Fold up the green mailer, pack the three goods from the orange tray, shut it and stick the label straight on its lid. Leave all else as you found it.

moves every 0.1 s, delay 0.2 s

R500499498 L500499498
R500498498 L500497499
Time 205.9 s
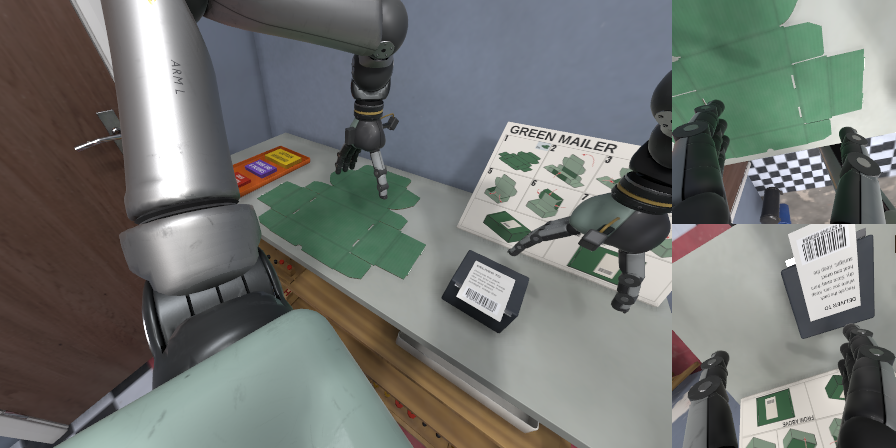C542 R602582315500600500444500583126t500425645i523574647m500574647r477574647e582503240 L518577380500600500555500417126t500576645i523426647m500426647r477426647e455490338 E556542

R499494498e499496502 L500493499e502495501
R499488498e500490502 L499488498e502489502
R500482498e500484502 L499482498e502483502
R500478498e498481503 L499477498e503479501
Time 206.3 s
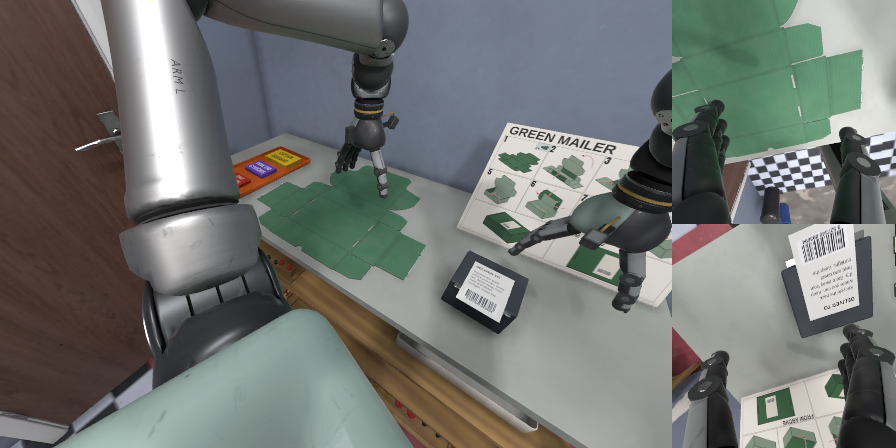C542 R602582314500600500444500583126t500425645i523574647m500574647r477574647e582504240 L518576380500600500555500417126t500576645i523426647m500426647r477426647e455491338 E556542

R499473499e496479503 L500473499e503477499
R499474499e497480503 L500474499e503478499
R500476498e498480503 L500476498e503479500
R500478498e498480502 L500477498e503479501
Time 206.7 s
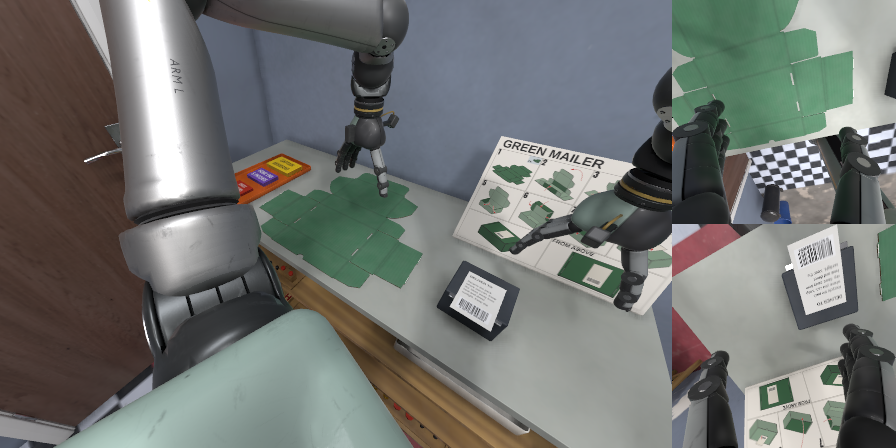C542 R602581315500600500444500583126t500425645i523574647m500574647r477574647e581504240 L518575381500600500555500417126t500576645i523426647m500426647r477426647e455491338 E556542

R500479499e499481502 L500478498e503479501
R499478499e499481503 L499478499e502479501
R499478498e499481502 L499478499e502479501
R499479498e500481502 L499479498e502480502
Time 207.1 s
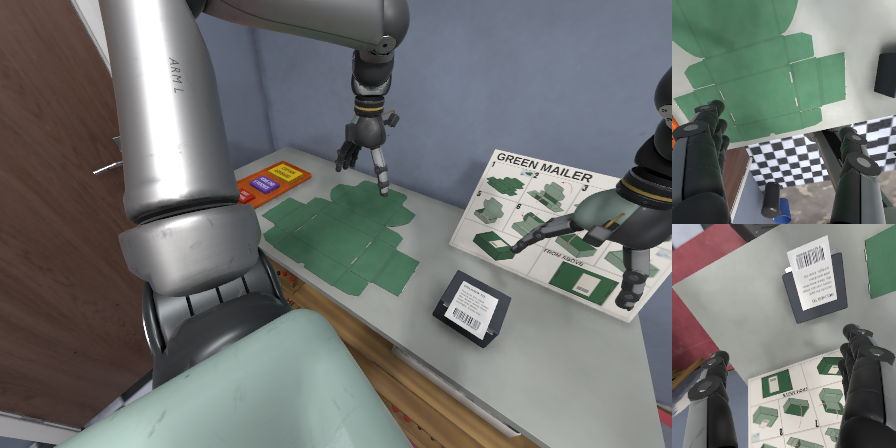C542 R602580315500600500444500583126t500425645i523574647m500574647r477574647e581504240 L518575380500600500555500417126t500576645i523426647m500426647r477426647e455490338 E556542

R500478498e499481502 L500478498e503479501
R500478498e498480503 L500477498e503479501
R500479498e499481502 L500478498e503480501
R499480498e500482502 L500479498e502480502
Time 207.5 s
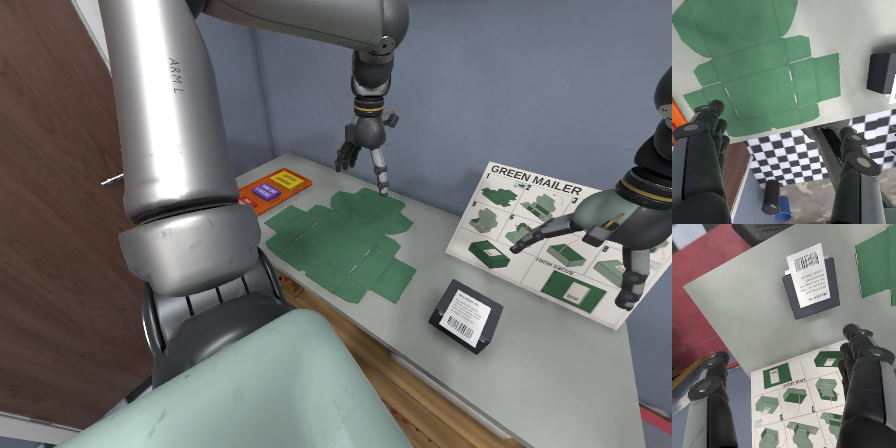C542 R602580314500600500444500583126t500425645i523574647m500574647r477574647e581504240 L518575380500600500555500417126t500576645i523426647m500426647r477426647e455490337 E556542

R499479498e499481503 L499478499e503480501
R500478498e498481503 L499478499e503480501
R500479498e499482503 L500479498e503481501
R499481498e500482503 L500480498e502481502
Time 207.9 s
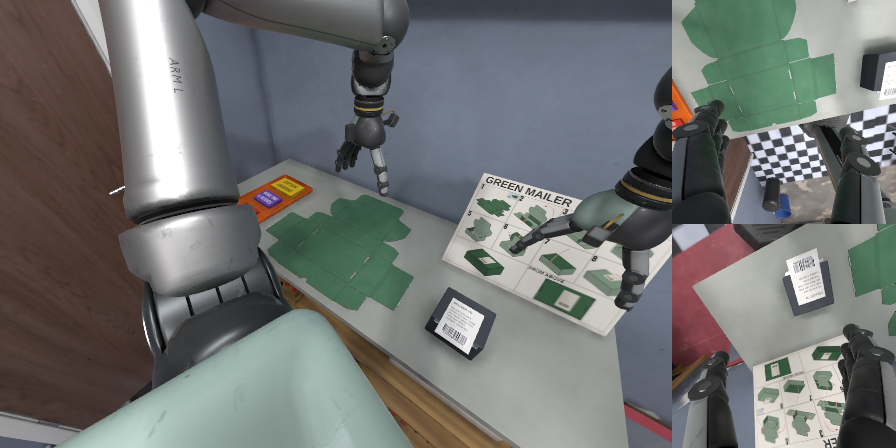C542 R602580314500600500444500583126t500425645i523574647m500574647r477574647e581504239 L518575380500600500555500417126t500576645i523426647m500426647r477426647e455490338 E556542

R499485498e502483502 L500484498e502482504
R500490498e502489502 L499490498e502488504
hold
hold
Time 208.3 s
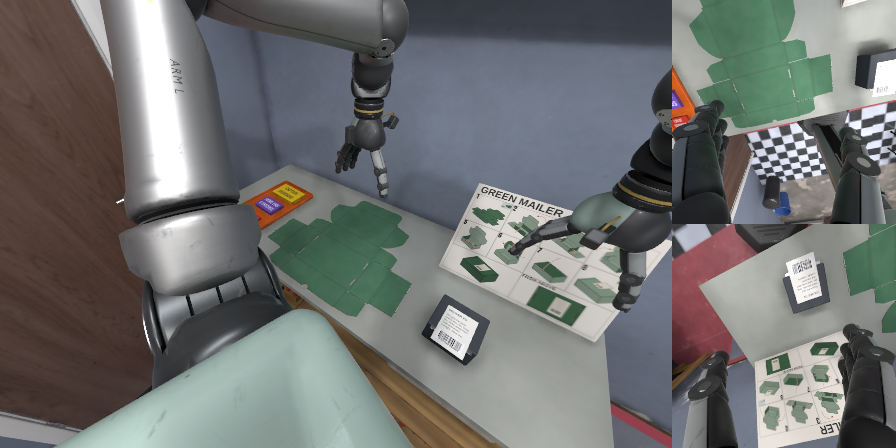C542 R602582314500600500444500583126t500425645i523574647m500574647r477574647e582504239 L518576380500600500555500417126t500576645i523426647m500426647r477426647e455491338 E556542

hold
R499498498
L500498498
hold
L499499499500499500500
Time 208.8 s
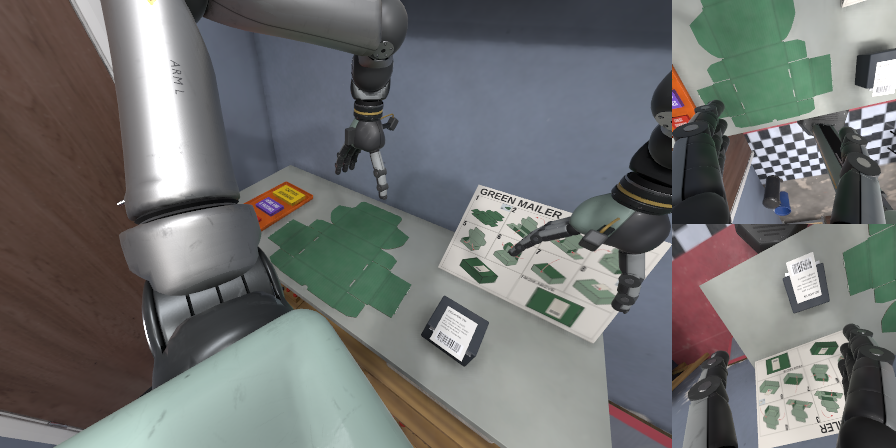C542 R602582314500600500444500583126t500425645i523574647m500574647r477574647e582503239 L518577380500600500555500417126t500576645i523426647m500426647r477426647e454490338 E556542

L497499500500498499500
L494499501500496498500
L491499502499493498500
L488500503499491498500
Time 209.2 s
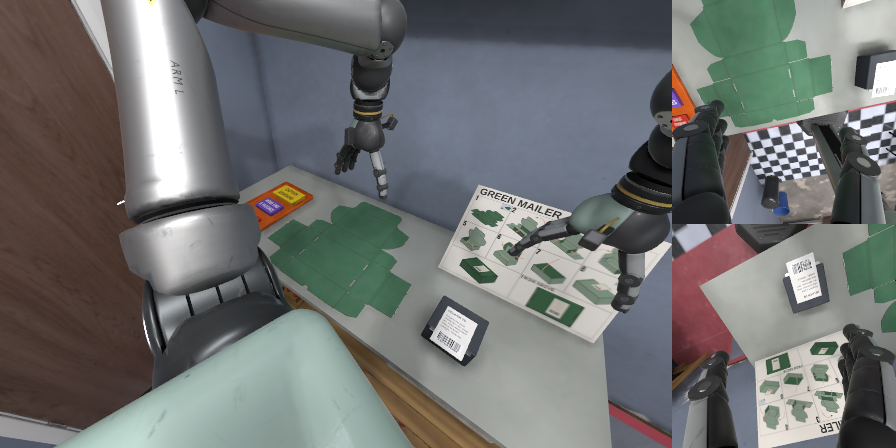C542 R602582314500600500444500583126t500425645i523574647m500574647r477574647e582503240 L518577381500600500556499417126t500576645i523426647m500426647r477426647e454490339 E556542

L486502504499489497500e487506502
L485503505498487496500e484508502
L484504505497485495500e482511503
L482507504496484495500
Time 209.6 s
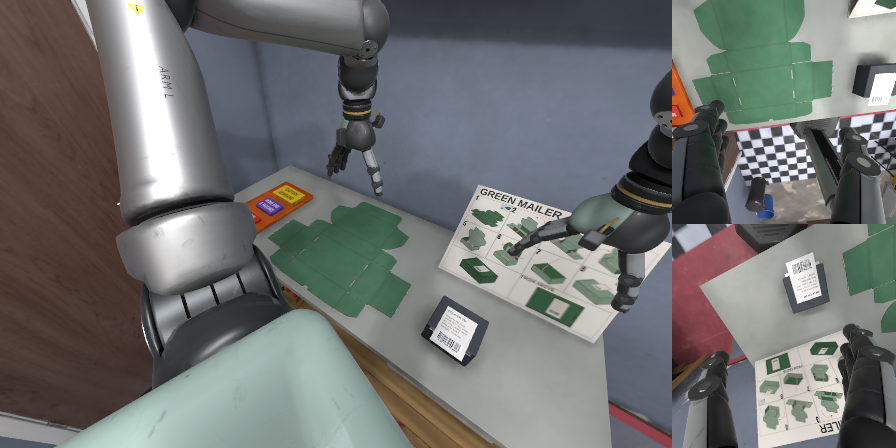C542 R602582314500600500444500583126t500425645i523574647m500574647r477574647e582503239 L513577383504600498567496426126t500576645i523426647m500426647r477426647e448493339 E556542

L482509503495483495500
L483512503494481495500
L484516501493480495500e478522506
L486519499492480495500e478525505
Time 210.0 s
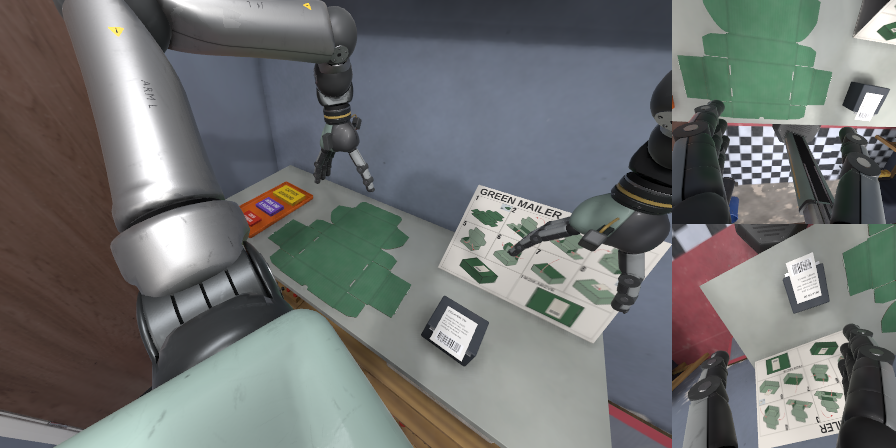C542 R602582314500600500444500583126t500425645i523574647m500574647r477574647e582503239 L506581385513599494582486444126t500576645i523426647m500426647r477426647e438499340 E556542

L489521496490479494500e479529507
L494524494489479495500e481533509
L499526492488480495500e484536510
L504529489486481496500e488539512
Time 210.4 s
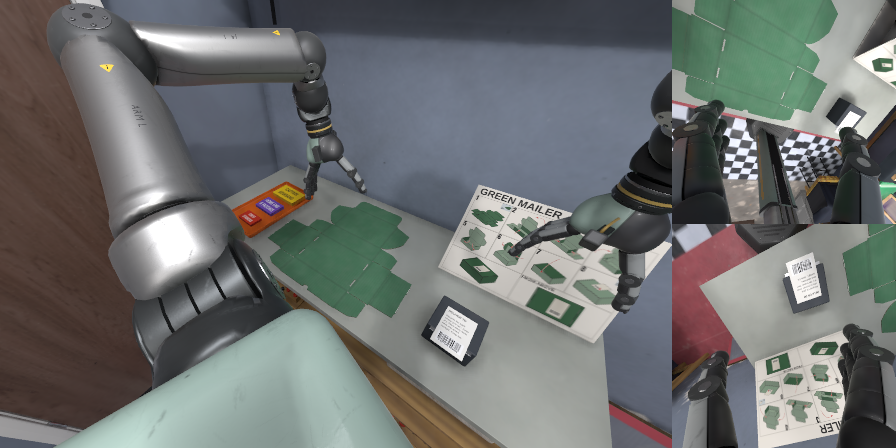C542 R602582314500600500444500583126t500425645i523574647m500574647r477574647e582503239 L501589385524596487593473475126t500576645i523426647m500426647r477426647e427511343 E556542

L510529486485482497500e493540513
L517529482484483498500e497542514
L523529478483484498500e503544515
L529527475483486500500e508544517
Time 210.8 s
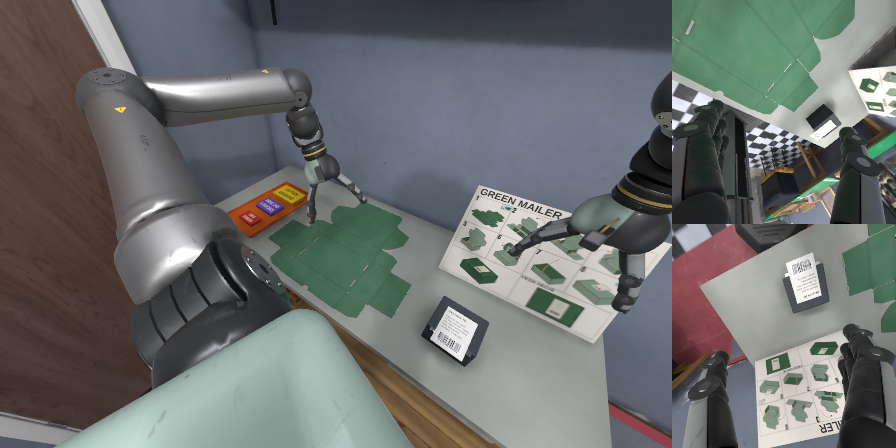C542 R602582314500600500444500583126t500425645i523574647m500574647r477574647e583503239 L503602381535591476594466509126t500576645i523426647m500426647r477426647e421527347 E556542

L534524473484488501500e515541517
L539521469484490503500e522538518
L541517467484492504500
L544514464485493506500e532532519
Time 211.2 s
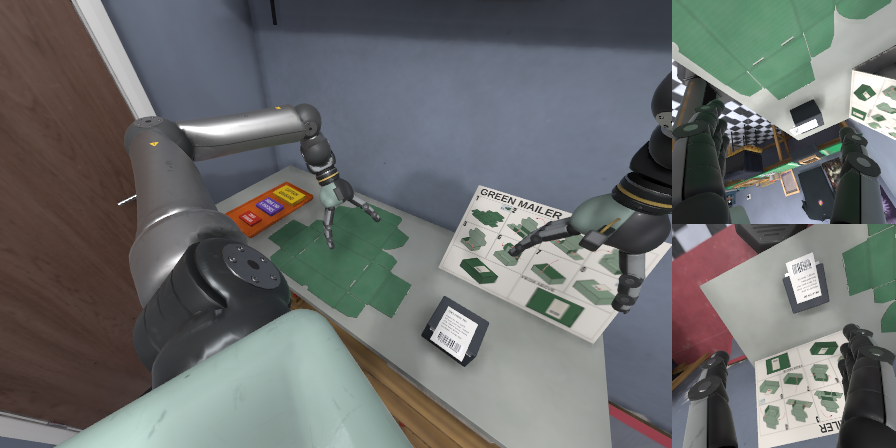C542 R602582314500600500444500583126t500425645i523574647m500574647r477574647e583503239 L515614371543582463588471537126t500576645i523426647m500426647r477426647e424545353 E556542

L544509463487495507500e536524517
L544504462490496508500e541519518
L542502461492497510500e544514515
L538500462493497511500e546507514
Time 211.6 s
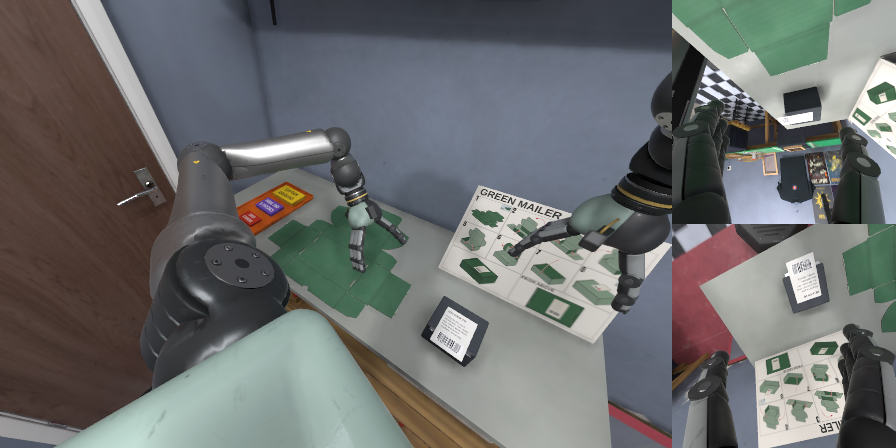C542 R602582314500600500444500583126t500425645i523574647m500574647r477574647e582503239 L534620356540576449585489551126t500576645i523426647m500426647r477426647e437558361 E556542

L533498467496496513500e545498511
L527497472498493514500e540492509
L523496477500492515500e539487506
L519496481502491515500e537482505
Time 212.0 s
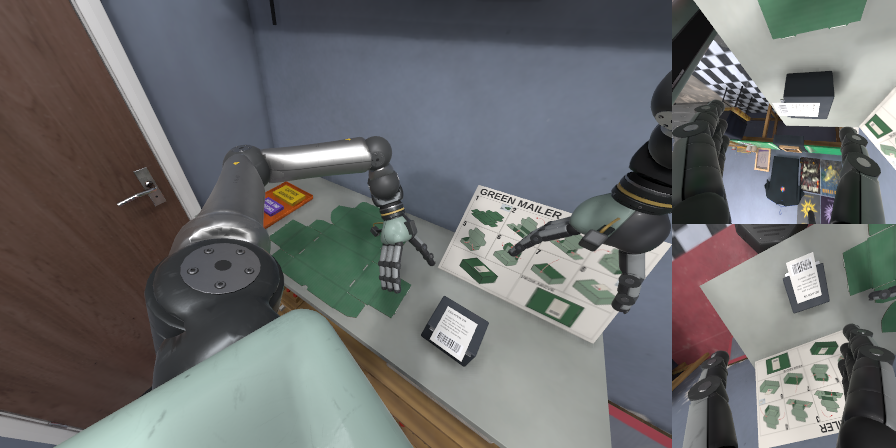C542 R602582314500600500444500583126t500425645i523574647m500574647r477574647e582503239 L550621341530577443582509556126t500576645i523426647m500426647r477426647e455561367 E556542

L517496484504491514500e535480502
L514495488505490514500e533478500
L512494492507489513500e531475498
L510494496508489512500e528472496
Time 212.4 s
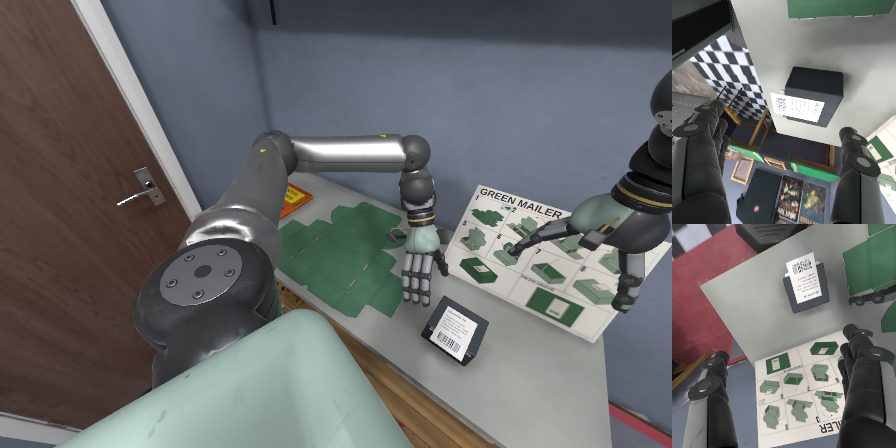C542 R602582314500600500444500583126t500425645i523574647m500574647r477574647e582503239 L559620333520583448571525566126t500576645i523426647m500426647r477426647e470554368 E556542

L508494498509489512500e527472495
L505493502510488511500e523470493
L504492505511488509500e520470492
L503492508511488508500e518472491
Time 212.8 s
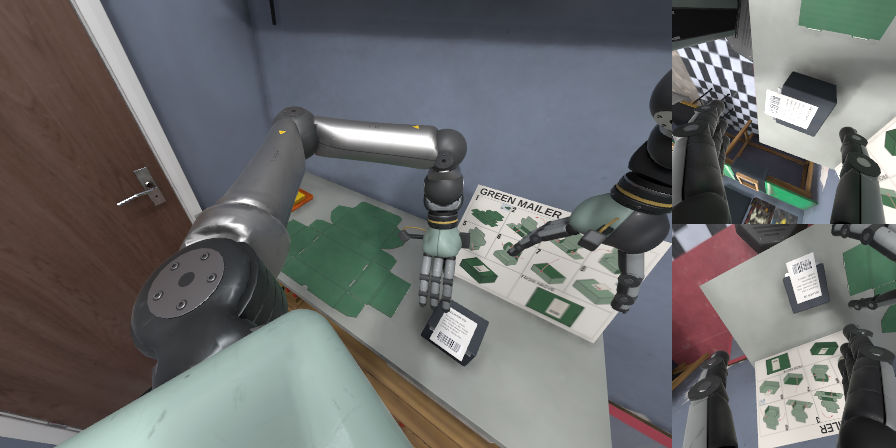C542 R601582314500600500444500583126t500425645i523574647m500574647r477574647e582503239 L563618331510591460553529580126t500576645i523426647m500426647r477426647e482542367 E556542

L502491509511488506500e516474490
L501490511511489505500e514475489
L500490511510489505500e512476489
L500490511509489504500e510478489
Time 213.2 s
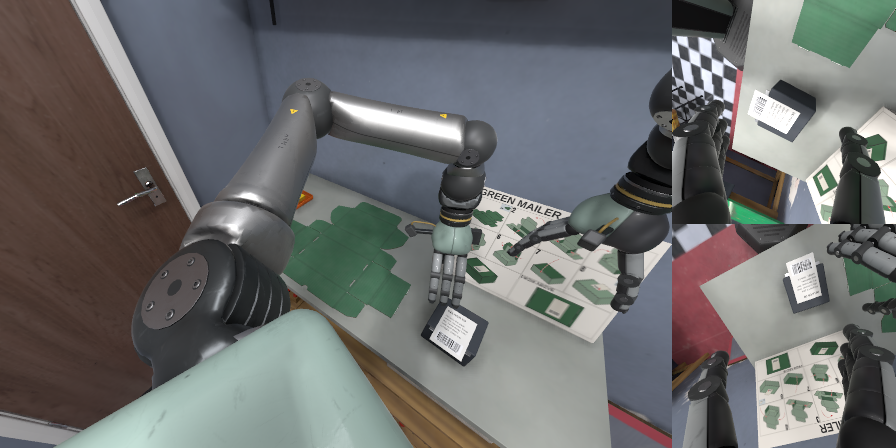C542 R601582314500600500444500583126t500425645i523574647m500574647r477574647e582503240 L565615335505597476534521592126t500576645i523426647m500426647r477426647e489530363 E556542

L500490511508491503500e508481490
L499491510508492502500e507484491
L499492508507493501500e506486492
L499493507505494501500e505488493
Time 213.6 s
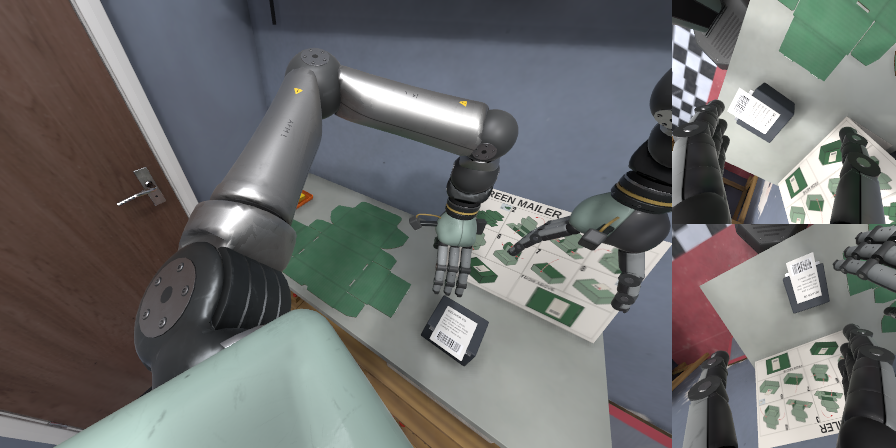C542 R601582314500600500444500583126t500425645i523574647m500574647r477574647e582503240 L565611341501599490518510598126t500576645i523426647m500426647r477426647e492520359 E556542

L499494505504495501500
L499495503503497501500
L500497501502498500500
hold
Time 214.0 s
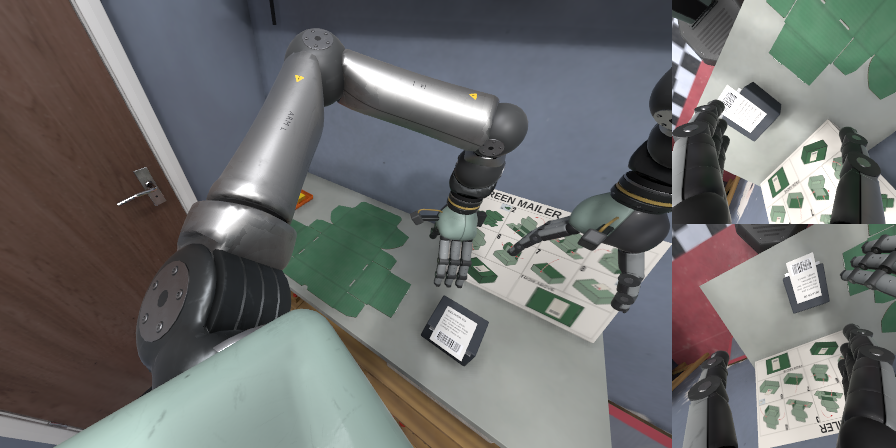C542 R601582314500600500444500583126t500425645i523574647m500574647r477574647e582503240 L565609345500600498509502600126t500576645i523426647m500426647r477426647e493515356 E556542

L499499498
hold
hold
hold
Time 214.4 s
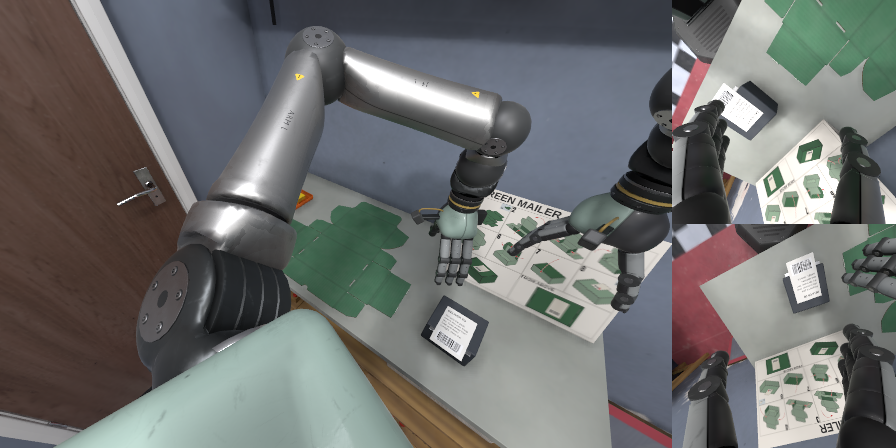C542 R601582314500600500444500583126t500425645i523574647m500574647r477574647e582503240 L565608346500600500507500600126t500576645i523426647m500426647r477426647e494514356 E556542

hold
L499498498
L499498497
hold
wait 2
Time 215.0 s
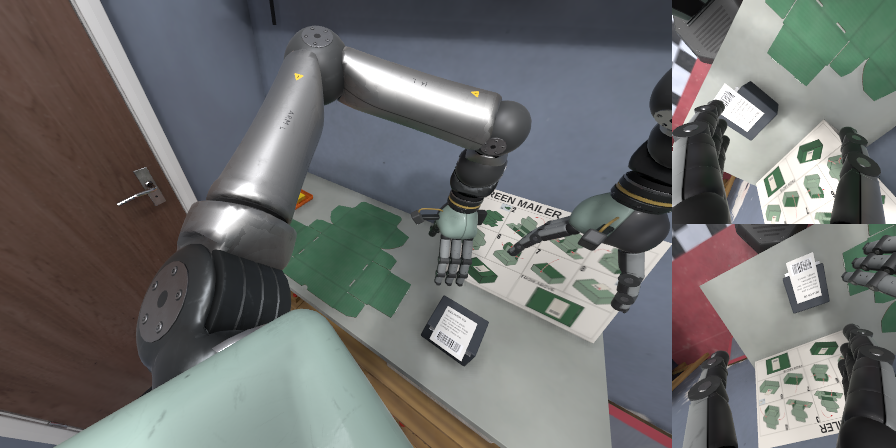C542 R601582314500600500444500583126t500425645i523574647m500574647r477574647e582503240 L564608345500600500507500600126t500576645i523426647m500426647r477426647e493514356 E556542

B500502501
B500509504
B499518508
B499526512
B498534517
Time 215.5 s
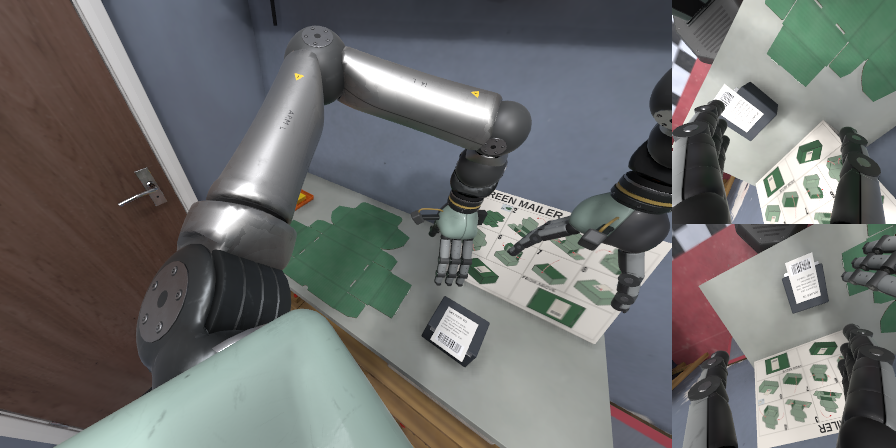C542 R601582315500600500444500583126t500425645i523574647m500574647r477574647e581503241 L564608346500600500507500600126t500576645i523426647m500426647r477426647e493514357 E556542

B498542520
B498548523
B497553525
B496557527
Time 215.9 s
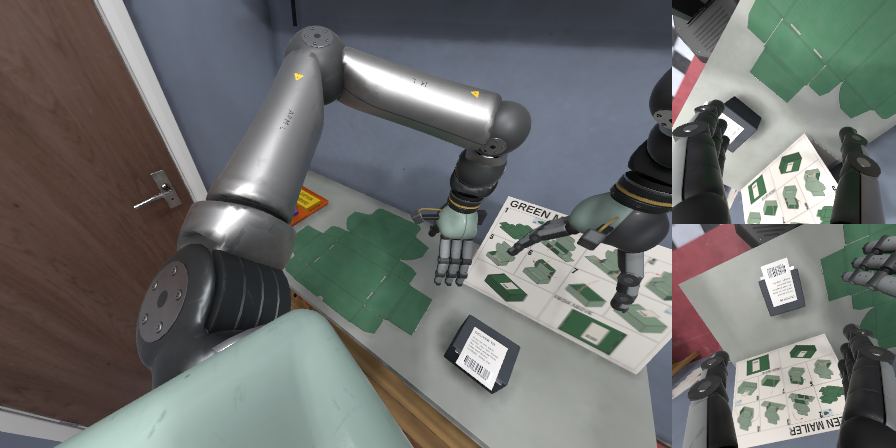C542 R601582315500600500444500583126t500425645i523574647m500574647r477574647e581503240 L564608346500600500507500600126t500576645i523426647m500426647r477426647e493514357 E556542

B496561529
B497562530
B497563530
B496562530
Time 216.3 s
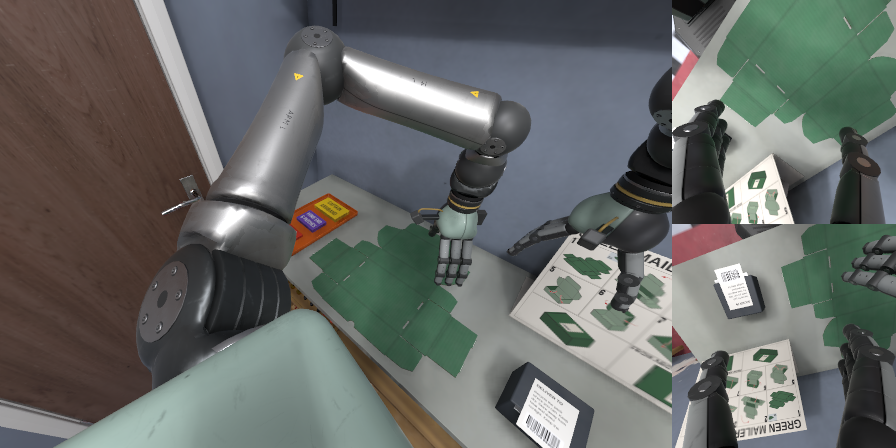C542 R601582315500600500444500583126t500425645i523574647m500574647r477574647e581503240 L564608346500600500507500600126t500576645i523426647m500426647r477426647e493514356 E556542

B496561529
B497558528
B497554526
B497549524
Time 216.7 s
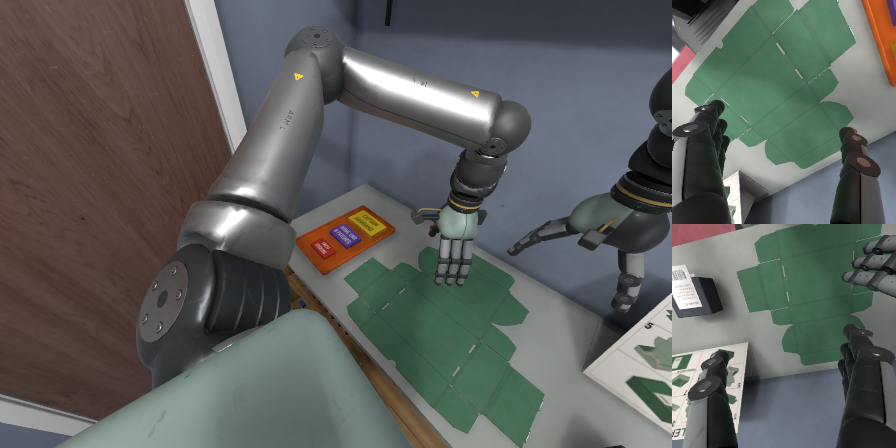C542 R601582314500600499444501583126t500425645i523574647m500574647r477574647e582503239 L564608345500600500507500600126t500576645i523426647m500426647r477426647e493514356 E556542

B498543520
B499535516
B499528513
B499519510
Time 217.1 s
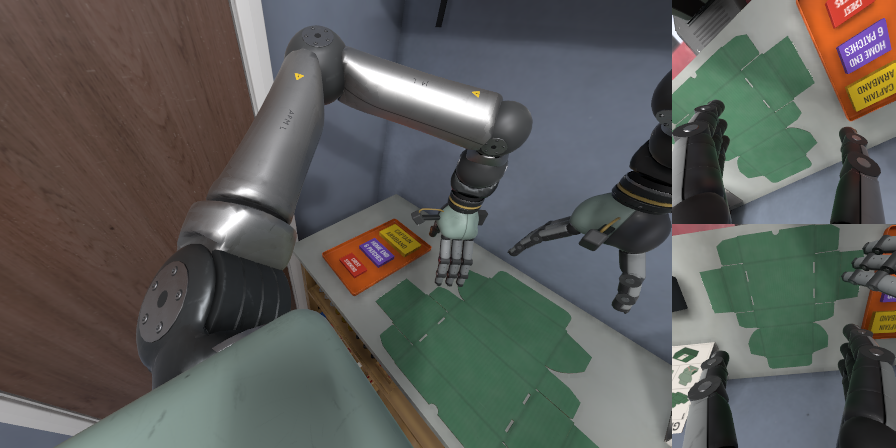C542 R602582314500600499444501583126t500425645i523574647m500574647r477574647e583503238 L565608345500600500507500600126t500576645i523426647m500426647r477426647e494514355 E556542

B499510506
hold
hold
hold
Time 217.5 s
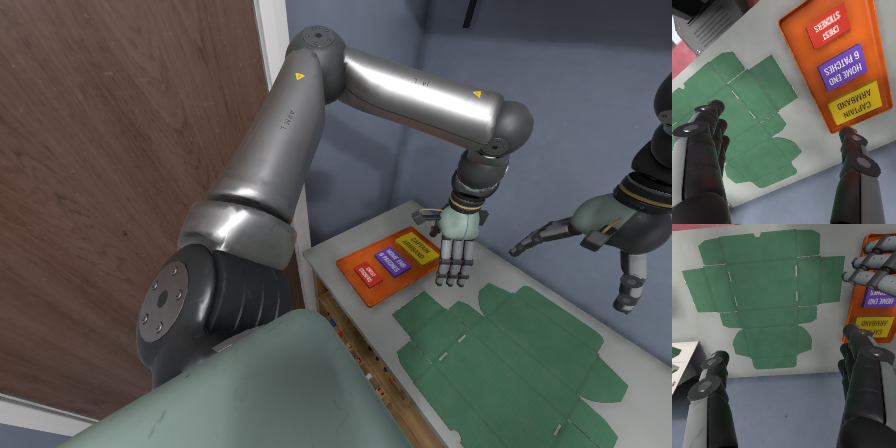C542 R602582314500600499444501583126t500425645i523574647m500574647r477574647e583503238 L565608345500600500507500600126t500576645i523426647m500426647r477426647e495514355 E556542

hold
hold
hold
hold
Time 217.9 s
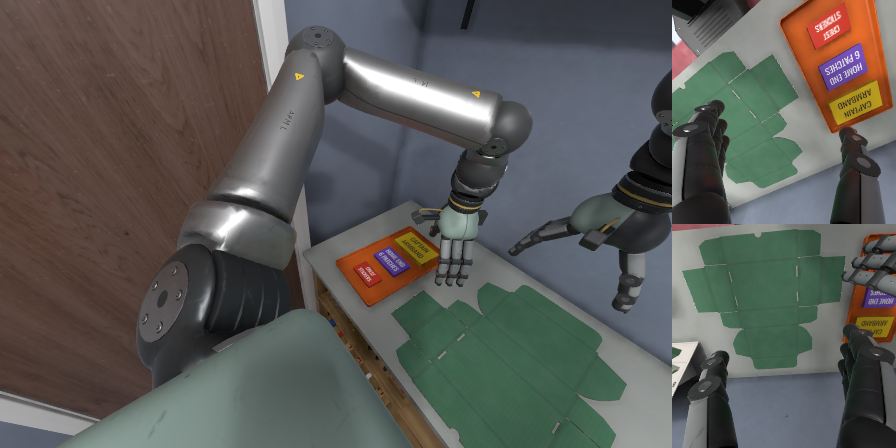C542 R601582315500600500444500583126t500425645i523574647m500574647r477574647e581503240 L564608346500600500507500600126t500576645i523426647m500426647r477426647e493514357 E556542

hold
hold
hold
Li500499500r500499500
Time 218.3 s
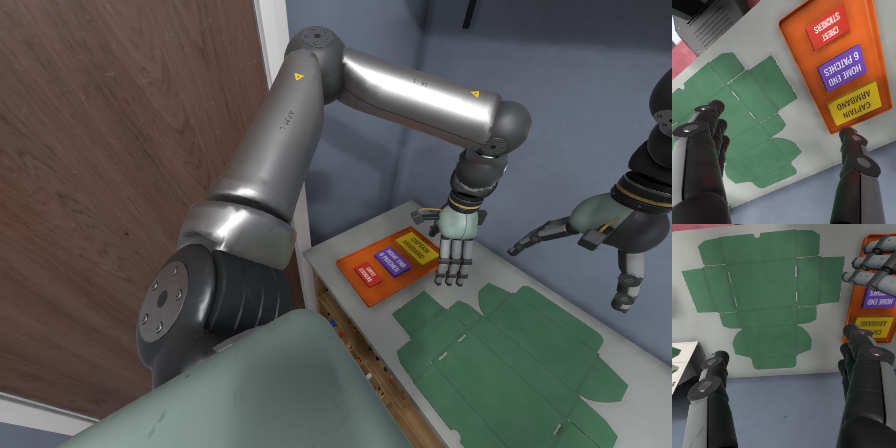C542 R601582314500600500444500583126t500425645i523574647m500574647r477574647e582503239 L564608345500600500507500600126t500576645i523426647m500426647r477426647e494514356 E556542

Li500492496r500492496
Li500484492r500484492
Li500481489r500481489
Li500485491r500485491
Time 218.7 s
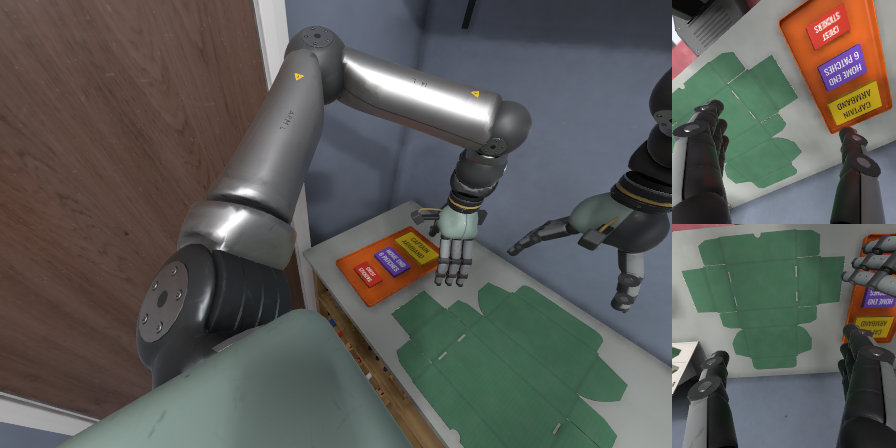C542 R601582315500600500444500583126t500425645i523574647m500574647r477574647e582503240 L564608345500600500507500600126t500576645i523424646m500426647r477424646e493514356 E556542

Li500487491r500487491
Li500490493r500490493
hold
hold
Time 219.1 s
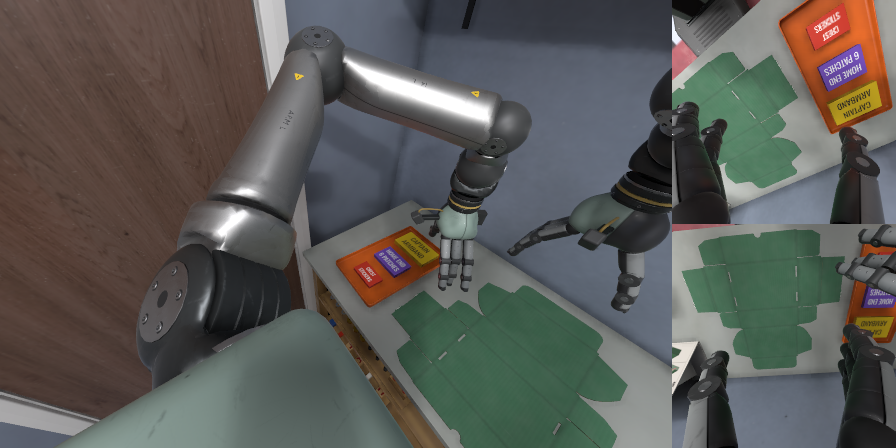C542 R601582314500600500444500583126t500425645i523574647m500574647r477574647e582503240 L564608345500600500507500600126t500576645i523404634m500426647r477404634e493514356 E556542

Ri500502499r500502499 Li500498498r500498498
Ri500509496r500509496
Ri500514493r500514493
Ri500522487r500522487
hold
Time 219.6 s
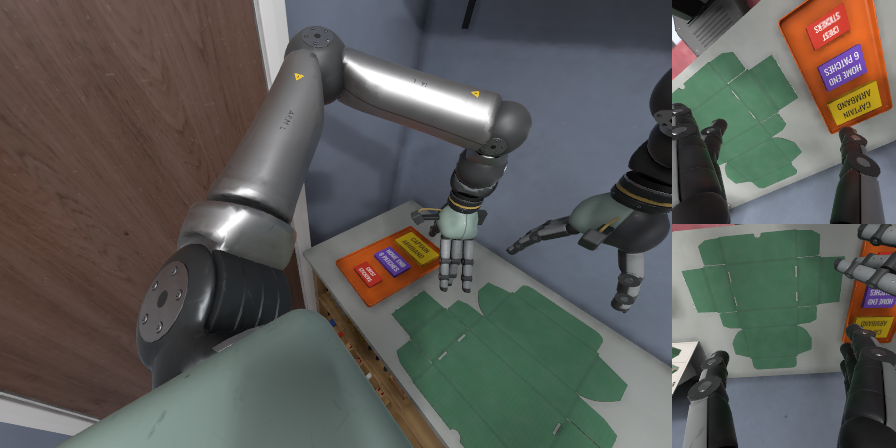C542 R601582314500600500444500583126t500425645i523579645m500574647r477579645e582503240 L564608345500600500507500600126t500576645i523399631m500426647r477399631e493514356 E556542

Ri500513491r500513491
Ri500508493r500508493
hold
hold
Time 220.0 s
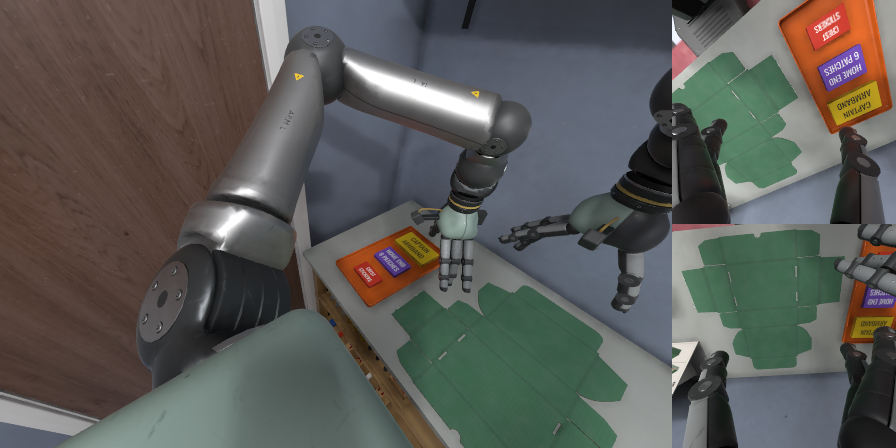C542 R601582314500600500444500583126t500424645i523599632m500574647r477599632e582503240 L564608345500600500507500600126t500576645i523399631m500426647r477399631e493514356 E556542

Ri500502499r500502499 E494502
E473507
E442516
E408525
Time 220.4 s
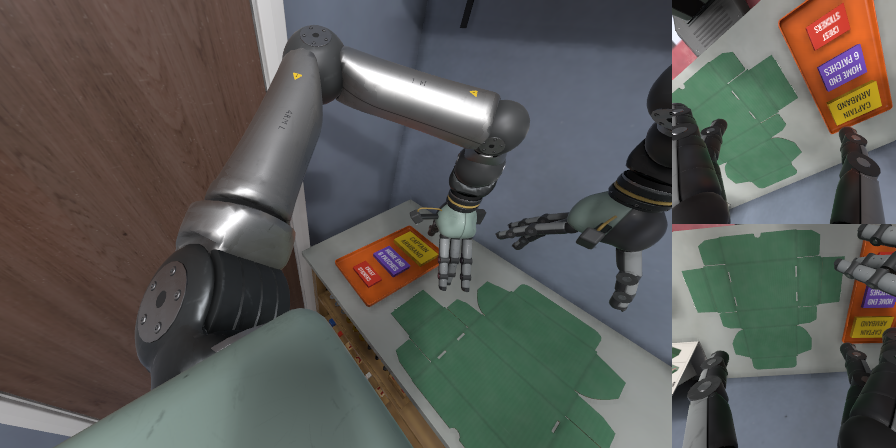C542 R600582316500600500443500582126t500424645i523603628m500574647r477603628e582503241 L563608346500600500506500600126t500576645i523399631m500426647r477399631e492514356 E555542

E381533
E366537
E365537
E379533
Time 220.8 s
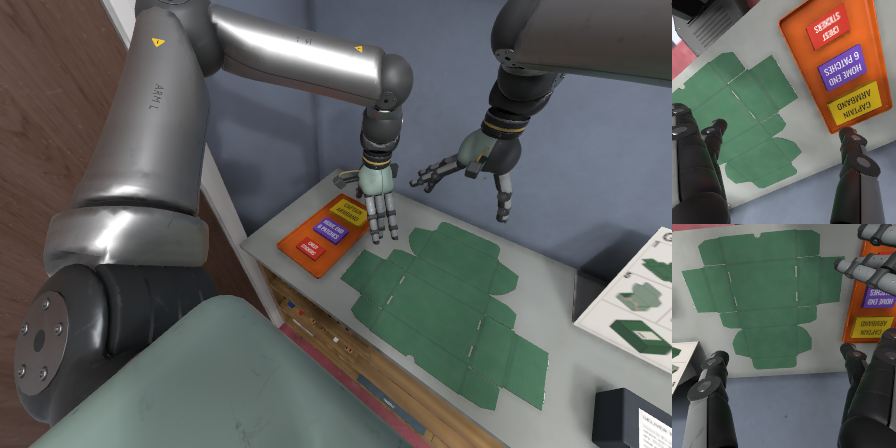C548 R560580349500600500416500554126t500424645i523603629m500574647r477603629e572501272 L513606363500600500466500594126t500576645i523399631m500426647r477399631e444512344 E532548

E405526
E441516
hold
hold
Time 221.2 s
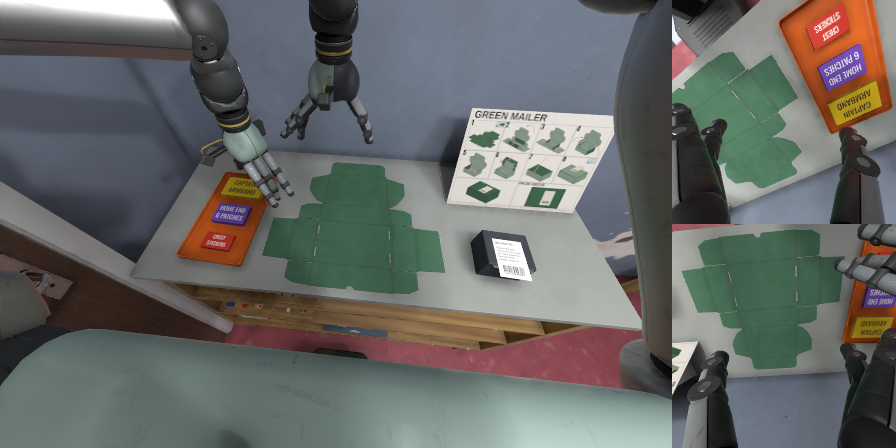C556 R496578365500600500400500507126t500424645i523603629m500574647r477603629e544499303 L449603354500600500425500566126t500576645i523399631m500426647r477399631e397510305 E504556

hold
hold
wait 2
R511509500500497501500t500501500m500499500 L504506503t500499500i500498498m500502500r500498498
R522519501500494501500t500505500m500495500 L507513507500500499500t500495500m500505500
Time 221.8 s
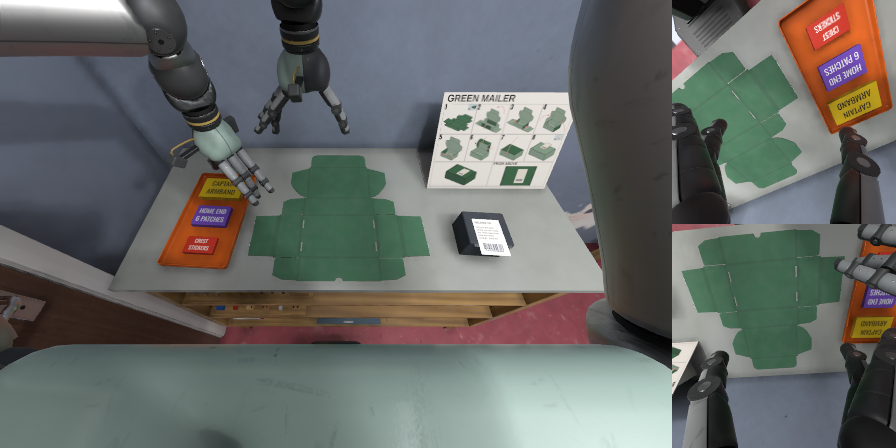C557 R488577364500600500400500500126t500424645i523603629m500574647r477603629e539499306 L442603351500600500421500562126t500576645i523399631m500426647r477399631e393510298 E500557

R527523502500493501500t500508500m500492500 L509517510499500499500t500492500m500508500
R526522502500493501500t500510500m500490500 L509516511t500490500m500509500
R525522501500493501500t500510500m500490500 L508516509t500490500m500510500
R523521501500492501500t500509500m500490500 L508515508500500499500t500491500m500510500
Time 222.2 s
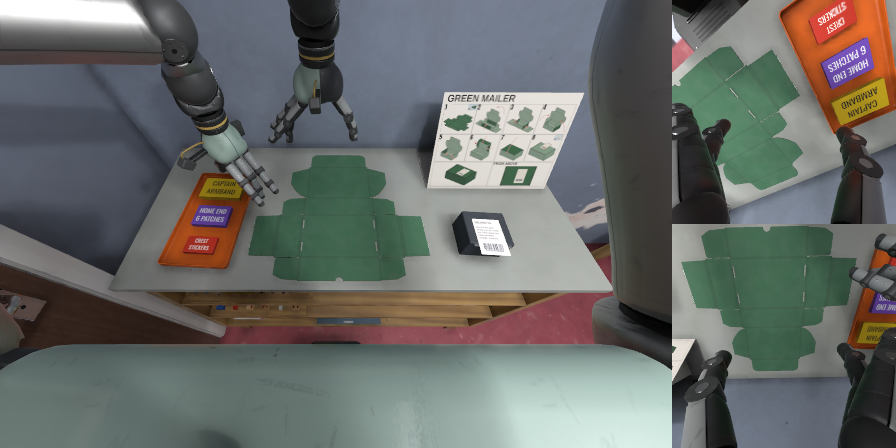C557 R495584365500600500400500493122t500429645i523603629m500568647r477603629e548500309 L444608354501600499421501562122t500571645i523400631m500431647r477400631e395512302 E500557

R524522501500492501500t500507499m500490499 L508515508t500493500m500511500
R525522502500493501500t500506499m500489499 L507516509499500499500t500494500m500511500
R525522502499493501500t500506500m500489500 L508516509t500494499m500511500
R526523502499493501500t500507500m500489497 L509516509500500499500t500493499m500511496
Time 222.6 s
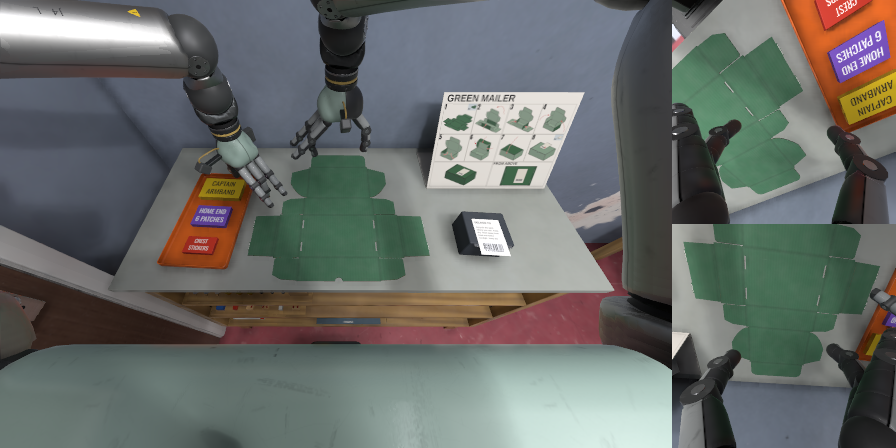C557 R505594366498600499402498482098t500440646i523603629m500556647r477603629e558503312 L447615358502600498421503561098t500560646i523400631m500444647r477400631e399516306 E500557

R525523502500493501500t500508500m500489492e517508503 L509516509500500499500t500493499m500511491
R524522501500493501500t500509500m500489488e516510504 L508515509500500499500t500492500m500511488
R525521502500493501500t500509498m500490487e519516506 L507515509500500499500t500491498m500510488
R525522502500493501500t500509495m500496494e519518506 L507516509499500499500t500491495m500504493
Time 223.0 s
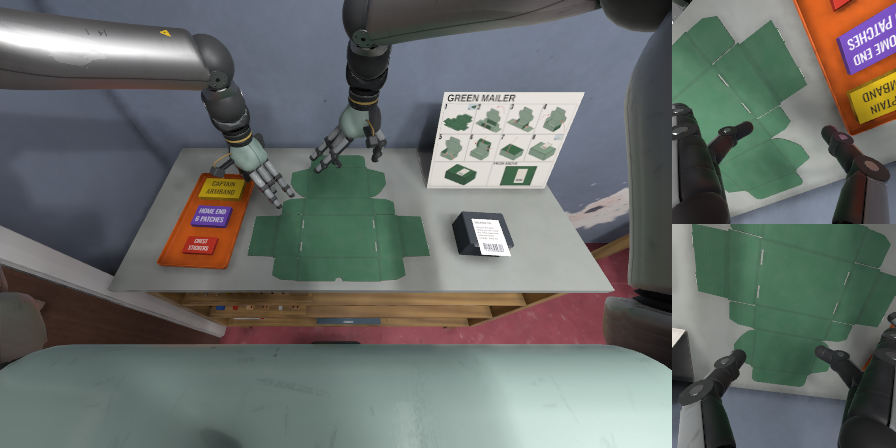C557 R516605367497600498404496471077t500447645i523603629m500541643r477603629e567507314 L450623363503600497421505561076t500553645i523400631m500459643r477400631e403521311 E500557

R525523502500493501500t500509492m500496496e518519506 L508516509t500490492m500504496
R524522502500493501500t500509489m500497498e518521506 L508516509500500499500t500491489m500503498
R524522502500493501500t500509488 L507516508500500499500t500490488
R524522502500493501500t500508493m500499499e515519504 L506516507500500499500t500491493i500498498m500502499r500498498
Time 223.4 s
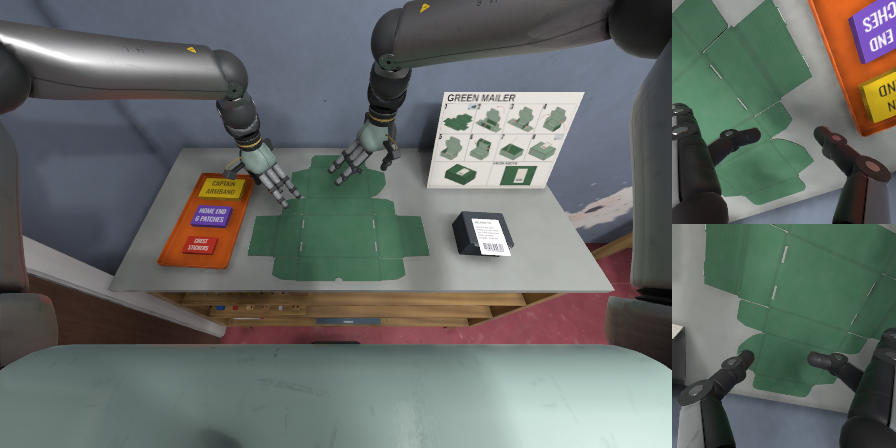C557 R526615369496600497408495461057t500458641i523603629m500532632r477603629e575513316 L453630367505600496421507561056t500542641i523400631m500468632r477400631e409526315 E500557

R524522502500493501500t500504500i500498501m500492497r500498501e515522504 L505515505500500499500t500493500i500500499m500512495r500500499
R524522502500493501500t500496502i500499500m500499500r500499500 L504515504t500503501i500498498m500501500r500498498e507517506
R524522502500493501500t500498498i500501499m500501501r500501499e513521502 L503513502t500502498m500498501e505517505
R524522502500493501500t500502497e512521502 L502510501t500500498m500495502
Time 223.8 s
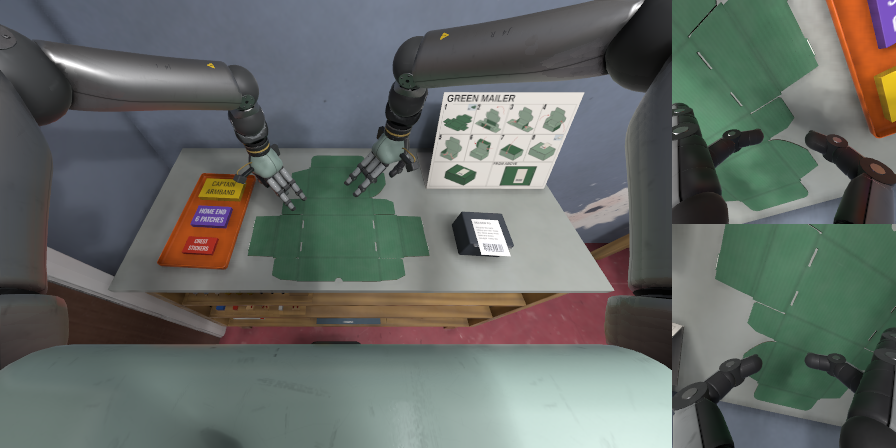C557 R537625370494600496413493451043t500468631i523602630m500528630r477602630e583522318 L456638370506600495421508561040t500531631i523400632m500473629r477401632e413531318 E500557

R522524501500492501500t500505498i500498502m500492497r500498502e510521502 L501509500t500498498m500497501
R519525501500493501500t500500499i500500501m500501500r500500501e508524503 L501509500i500496496r500496496
R512521500500496500500t500501499m500501500e504521503 L501509500
R507517500m500505502e499515503 L500509499i500497498
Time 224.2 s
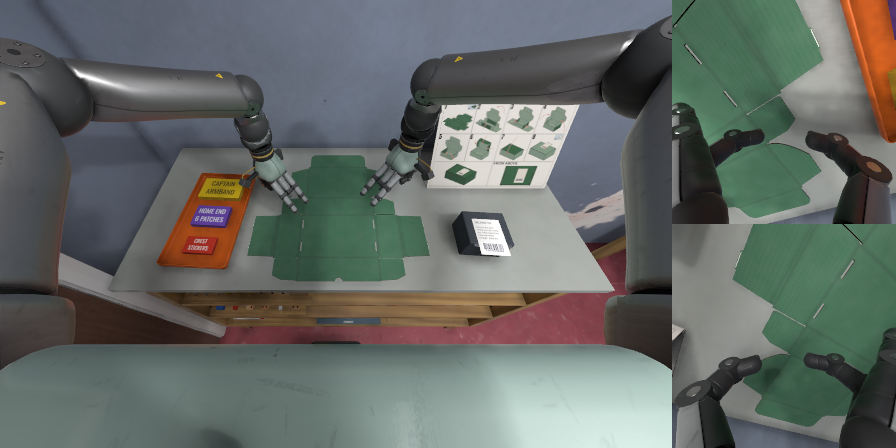C557 R547635371493600495419491442042t500468629i523603629m500527630r477603629e590530318 L457643372507600495421508561042t500532629i523401632m500472630r477401632e414536319 E500557

R503515500t500501500e497512503 L500510499
R501516499e496510503 L500509499i500497497
R499516499 L500510499
R499516499 L500510498
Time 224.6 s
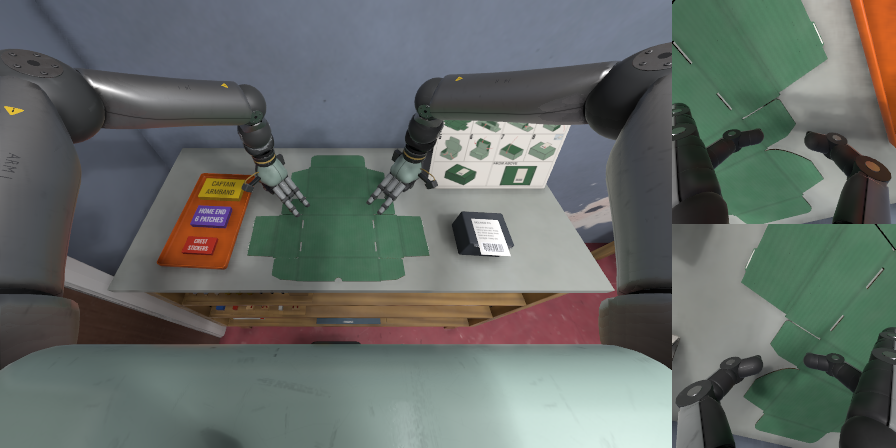C557 R551644372493600494421491439042t500469629i523602630m500528631r477602630e591537319 L457648372507600495421508561042t500531629i523399631m500471630r477401632e415539320 E500557

R500516498 L500510499
R500514499 L500508499
R500509499 L500505499
hold
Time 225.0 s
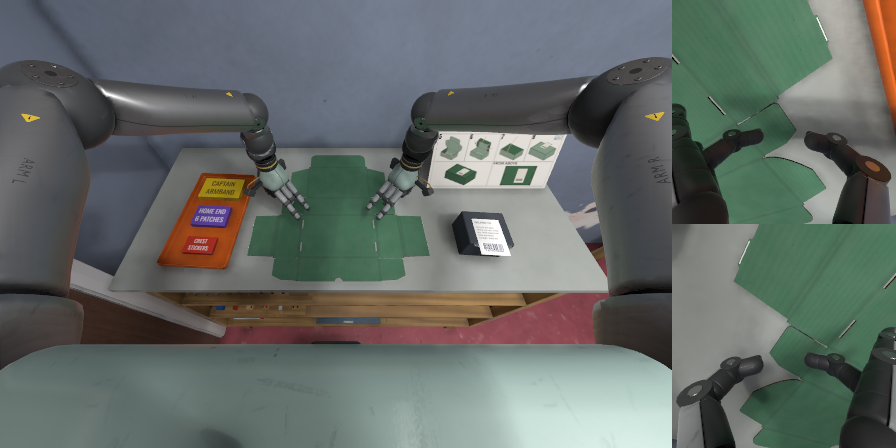C557 R551651372493600494421491439042t500469629i523602630m500529631r477602630e590541320 L457652372507600495421508561042t500531629i523398629m500471630r477401632e416542321 E500557

hold
hold
hold
R499499498
R499498498 L499499499
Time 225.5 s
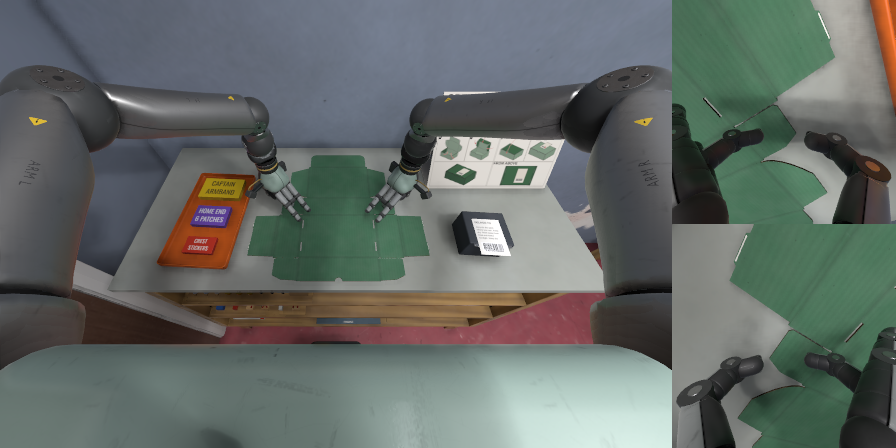C557 R550654372493600495421491439042t500469629i523602630m500529631r477602630e589543320 L457654372507600495421508561042t500531629i523397629m500471630r477401632e416543321 E500557

hold
R500498498
hold
hold
